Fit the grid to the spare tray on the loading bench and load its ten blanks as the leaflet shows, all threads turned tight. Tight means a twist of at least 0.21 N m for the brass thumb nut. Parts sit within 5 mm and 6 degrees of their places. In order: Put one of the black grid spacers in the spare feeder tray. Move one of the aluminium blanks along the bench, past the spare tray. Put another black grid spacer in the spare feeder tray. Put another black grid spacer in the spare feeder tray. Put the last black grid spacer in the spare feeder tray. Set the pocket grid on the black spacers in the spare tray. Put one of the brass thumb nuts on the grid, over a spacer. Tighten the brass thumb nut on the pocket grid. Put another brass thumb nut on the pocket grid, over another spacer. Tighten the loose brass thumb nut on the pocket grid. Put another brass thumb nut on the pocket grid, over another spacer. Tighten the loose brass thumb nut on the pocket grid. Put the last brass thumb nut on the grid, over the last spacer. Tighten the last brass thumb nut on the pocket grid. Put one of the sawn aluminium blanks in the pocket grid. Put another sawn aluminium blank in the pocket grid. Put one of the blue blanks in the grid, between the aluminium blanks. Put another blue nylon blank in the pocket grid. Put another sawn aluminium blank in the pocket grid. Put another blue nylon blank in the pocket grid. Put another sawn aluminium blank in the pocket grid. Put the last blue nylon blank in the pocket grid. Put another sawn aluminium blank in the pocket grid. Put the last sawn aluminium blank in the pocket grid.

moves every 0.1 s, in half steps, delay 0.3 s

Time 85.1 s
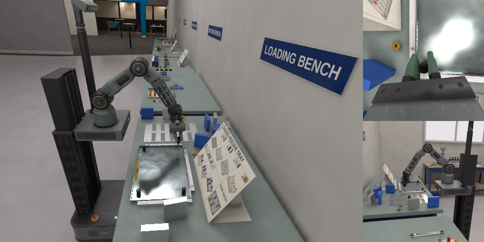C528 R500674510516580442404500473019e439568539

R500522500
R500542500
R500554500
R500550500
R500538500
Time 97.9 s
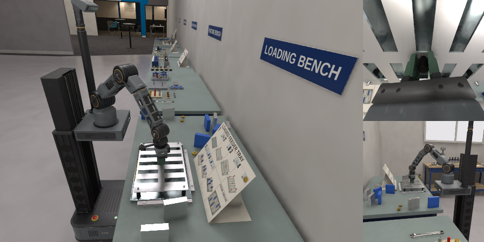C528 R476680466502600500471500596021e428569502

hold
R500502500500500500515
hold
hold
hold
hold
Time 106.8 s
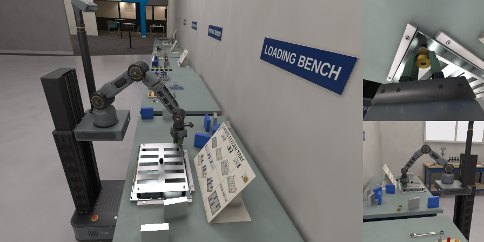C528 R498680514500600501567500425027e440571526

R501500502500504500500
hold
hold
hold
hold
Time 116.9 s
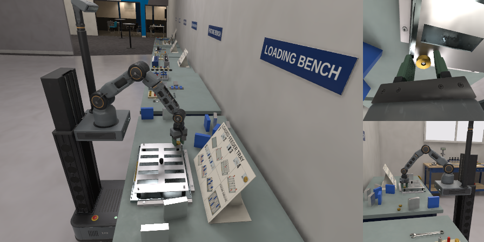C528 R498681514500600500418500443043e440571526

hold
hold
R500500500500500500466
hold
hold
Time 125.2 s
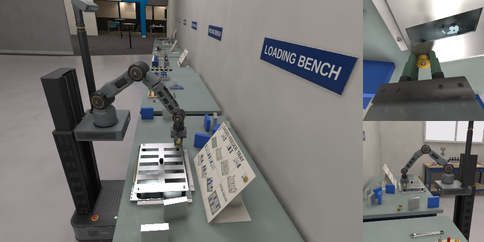C528 R498681514501600500400501506027e440571526

R500500500500614500500
R500500500500616500500
R500500500500614500500
R500500500500616500500
R500500500500616500500
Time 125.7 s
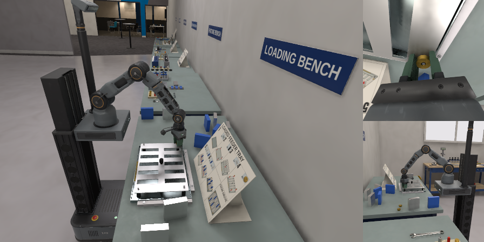C528 R498681514500600500456500590027e440571526

R500500500500616500500
R500500500500614500500
R500500500500616500500
R500500500500614500500
R500500500500614500500
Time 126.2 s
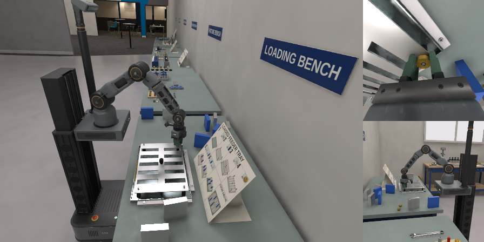C528 R498681514500600500557500582027e440571526

R500500500500616500500
R500500500500616500500
R500500500500614500500
R500500500500614500500
R500500500500614500500
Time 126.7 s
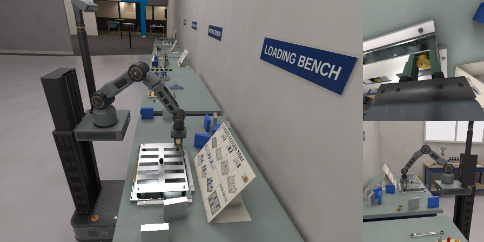C528 R498681514500600500600500491027e440571526

R500500500500608500516
R500500500500568500500
R500500500500526500500
hold
hold
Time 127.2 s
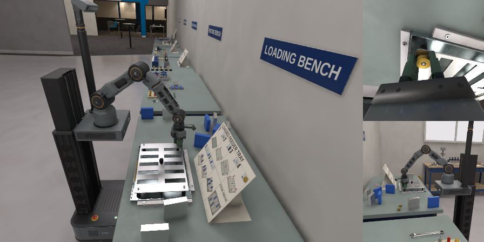C528 R498681514500600500543500410027e440571526

hold
hold
hold
hold
hold
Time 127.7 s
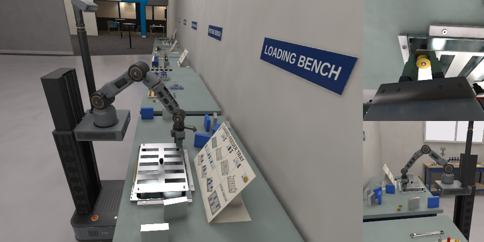C528 R498681514500600500532500405032e440571526

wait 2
R499500498500454500500
R499500498500406500500
R500500500500386500500
R500500500500386500500
R500500500500384500500
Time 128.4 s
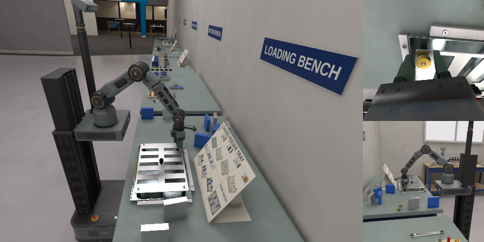C528 R498681514500600500544500410043e440571526

R500500500500384500500
R500500500500386500500
R500500500500386500500
R500500500500386500500
R500500500500384500500
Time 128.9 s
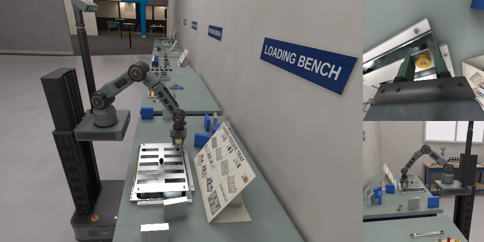C528 R498681514500600500600500494043e440571526

R500500500500386500500
R500498500500386500500
R500498500500386500500
R500500500500384500500
R500502500500386500500
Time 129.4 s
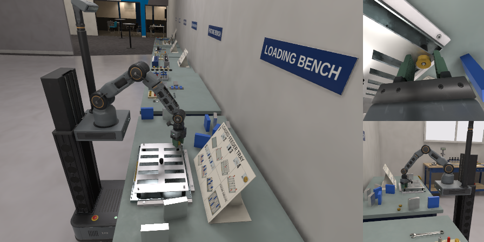C528 R498681514500600500554500584043e440571526

R500500500500386500500
R500500500500384500500
R500500500500384500500
R500500500500386500500
R500500500500386500500
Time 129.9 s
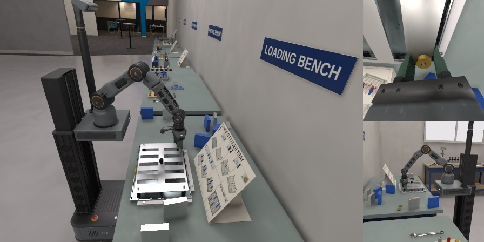C528 R498681514500600500454500589043e440571526

R500500500500384500500
R500500500500384500500
R500500500499384498500
R500500500499386498500
R500498500500386500500
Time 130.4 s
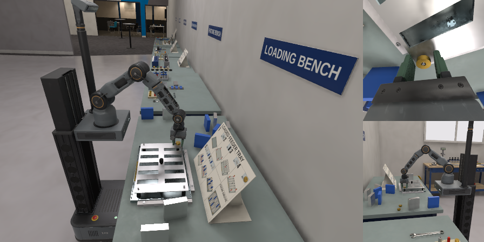C528 R498681514500600500400500503043e440571526

R500498500500394500460
R500500500500432500460
R500500500500474500460
R500500500500496500462
R500500500500500500500
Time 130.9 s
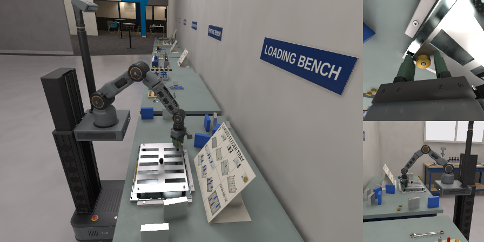C528 R498681514501600500446500416043e440571526

hold
hold
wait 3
R500500500500548500500
R500500500500596500500
R500500500500616500500
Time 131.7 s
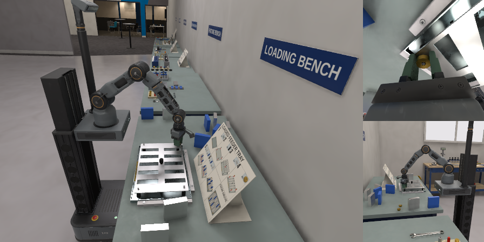C528 R498681514501600500456500410027e440571526

R500500500500618500500
R500500500500618500500
R500500500500618500500
R500500500500618500500
R500500500500618500500
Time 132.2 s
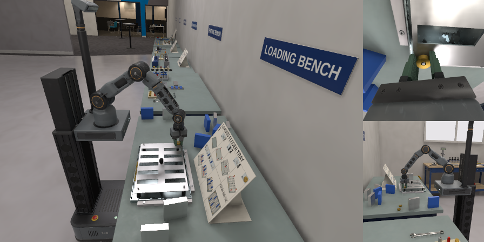C528 R498681514501600500401501487027e440571526

R500500500500618500500
R500500500500618500500
R500500500500618500500
R500500500500618500500
R500500500500616500500
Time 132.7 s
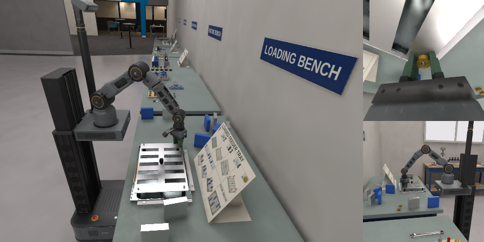C528 R498681514500600500434500575027e440571526

R500500500500618500500
R500500500500620500500
R500500500500618500500
R500500500500618500500
R500498500500618500500
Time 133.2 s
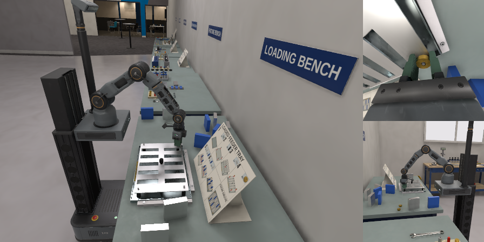C528 R498681514500600500536500593027e440571526

R500498500500618500500
R499498498500618500500
R499498498500616500500
R499498498500618500500
R500498500500620500500
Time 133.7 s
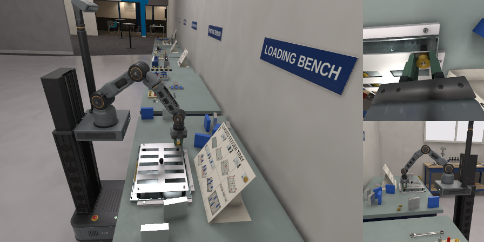C528 R498681514500600500599500512027e440571526

R500498500500614500500
R500500500500572500500
R500500500500528500500
hold
hold
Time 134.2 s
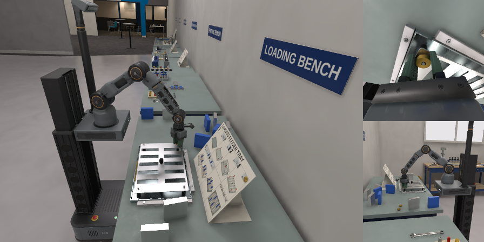C528 R498681514500600500563500422030e440571526

R500500500500500500514
hold
hold
hold
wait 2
R500496500
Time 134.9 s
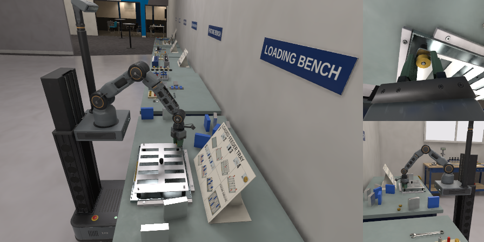C528 R498681514501600500558500419036e440571526

R502474504
R501452517500494500511
R504452557500480500500
R506468597500466500500
R509488620500458500500
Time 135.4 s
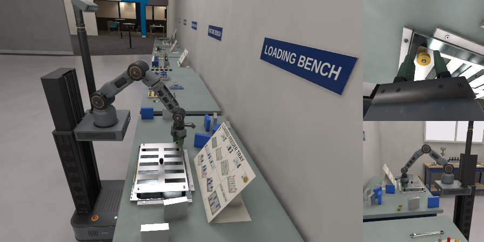C528 R499678514501600500559500419043e439570526

R507500627500454500500
R508508629500454500500
R507512631500454500500
R507512631501454502500
R509514631501452502500
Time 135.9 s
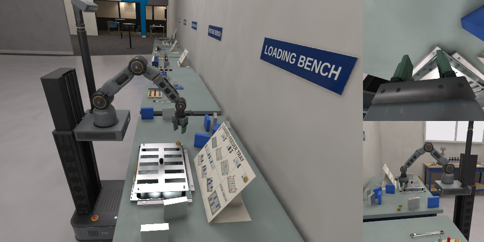C528 R500672542501600500583499444054e437566539

R511514632502452499500
R510514632502454499500
R507512631502454499500
R508514629502454499500
R508516624500456500500
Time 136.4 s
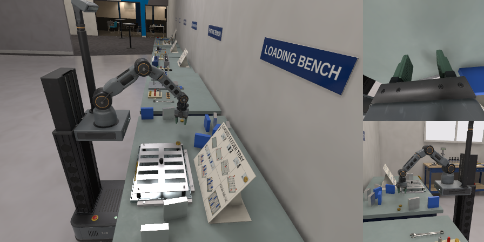C528 R503676577500600500599500483054e440572556

R507518612500460500500
R504522578502472499500
R503526544502484499500
R503518518
hold
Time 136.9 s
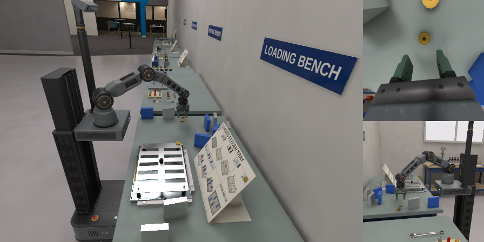C528 R505680609500600500597500523054e441586573

hold
R501500497
hold
hold
R500520500
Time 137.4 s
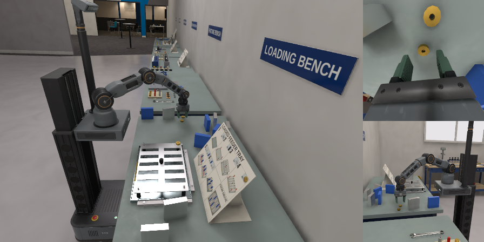C528 R505683613500600500596500527054e442591576

R500542500500498500460
R500550500500498500460
R500542500500500500460
R500526500500500500460
R500510500500500500460
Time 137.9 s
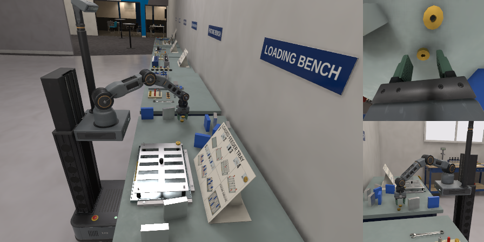C528 R506689613500600500596500527053e443594576

hold
hold
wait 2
R500472500
R500440500
R500406500
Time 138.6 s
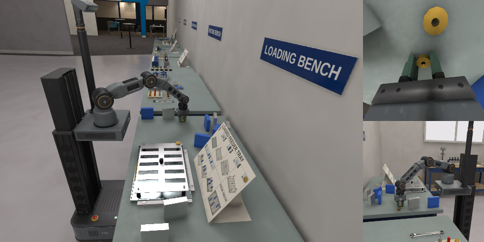C528 R506693613500600500596500527028e444598577

R495390493500496500500
R482396466500476500500
R463418433500454500500
R448456407499436503500
R438486392499424503500
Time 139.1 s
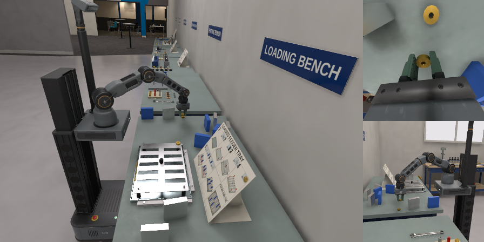C528 R505676613501600500596499528028e440586575

R433502385498418501500
R434504382498416501500
R435504384498416501500
R435504386498418501500
R435502384498418501500
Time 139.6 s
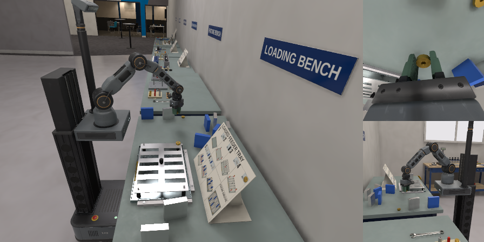C528 R492665589501600501564499577028e430564561

R434502382500416500500
R435504384500416500500
R434504382498416501500
R434504382498416501500
R435504384498418501500
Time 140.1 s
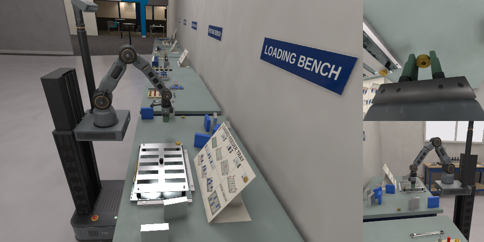C528 R472666556501600501486499599028e417550544

R435502386497418499500
R435502386497418499500
R438506393498424501500
R449510409498434501500
R466522438498456501500
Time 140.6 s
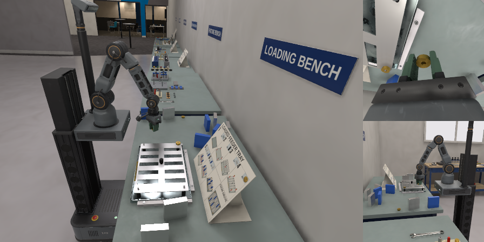C528 R457667528501600501427500568028e409546534

R482532466498476501500
R493526488
hold
hold
hold
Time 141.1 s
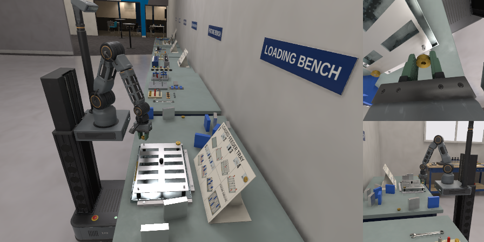C528 R445672508501600501403500525028e409547524

R502514499
R502528499
R500534500
R500528500
R500514500
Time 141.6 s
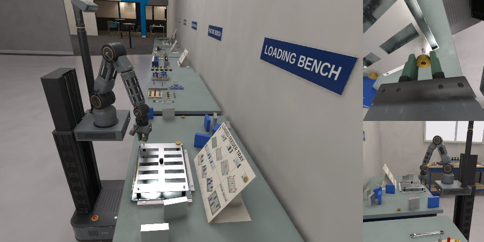C528 R445673508501600500403501525028e410548524

R500504500
R500500500
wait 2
R500504500
R500510500500508500500
R500508500500548500500
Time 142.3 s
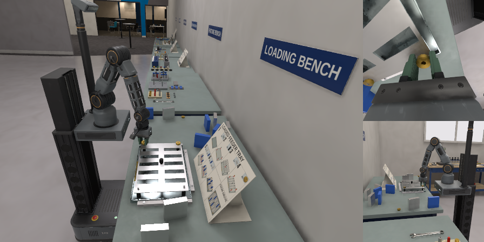C528 R445679508501600500403501525027e415551522

R502502499500592500500
R500502500500614500500
R500502500500618500500
R500502500500618500500
R500502500500618500500
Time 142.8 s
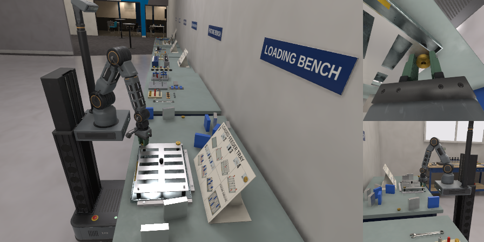C528 R445680508501600500424500564027e416551521

R500502500500620500500
R500502500500618500500
R500502500500618500500
R502502499500618500500
R502502499500618500500
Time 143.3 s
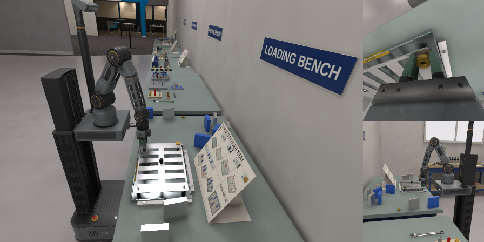C528 R445680508500600500532500595027e416551521

R502502499499620498500
R502502499499618498500
R502504499500618500500
R502504499500620500500
R502504499500620500500
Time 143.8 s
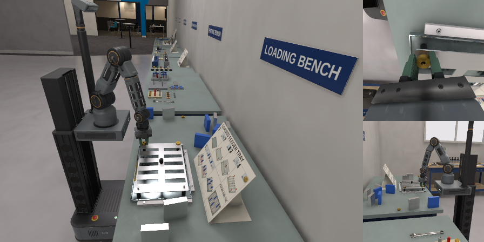C528 R445680508500600500596500527027e416551521

R502504499500620500500
R502504499500620500500
R502504499500618500500
R502504499500610500516
R502504499500570500500
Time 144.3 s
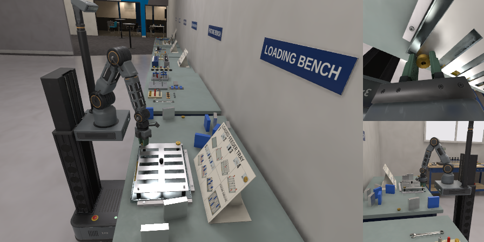C528 R445680508500600500568500427027e416552521

R502504499498528501500
hold
R500502500
hold
hold
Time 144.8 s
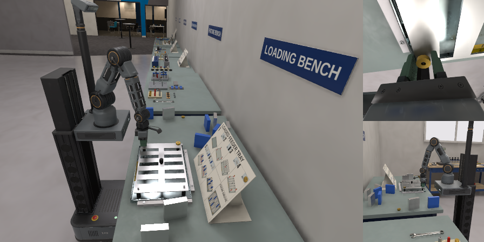C528 R445681508500600500510500401037e417552521

hold
R500500500500452500500
R497500499500406500500
R497500499500388500500
R500498500500386500500
R500498500500384500500
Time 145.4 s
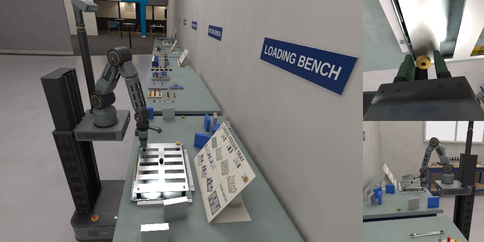C528 R445681508500600500523499403043e417552521

R500500500500384500500
R500502500501384502500
R500500500501386502500
R500500500500386500500
R500500500500386500500
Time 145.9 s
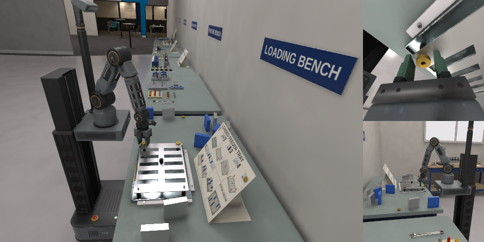C528 R445680508501600500596499472043e417552521

R500500500500386500500
R500500500500384500500
R500500500500384500500
R500500500500386500500
R500500500500386500500
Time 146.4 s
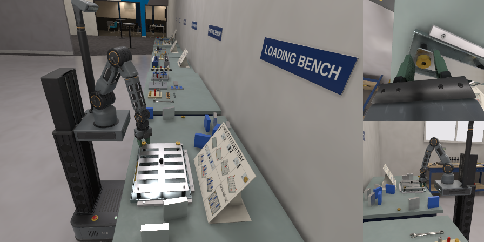C528 R445680508500600500572500569043e417552521

R500500500500386500500
R500500500500386500500
R500500500500386500500
R500500500500384500500
R500500500500384500500
